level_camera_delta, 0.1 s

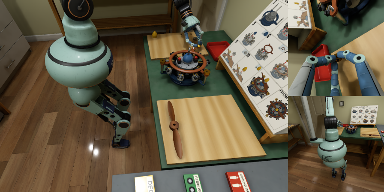R 278 486 810, 37 66 -65, -34 75 57, 12, tips 0 -8 140, 16 2 145, -17 5 145. Base. Camera 1342, -3 74 67, 100 4 0

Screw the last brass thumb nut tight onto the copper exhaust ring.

R500499505485500490488t500502499i481496490m520494489 B500500500
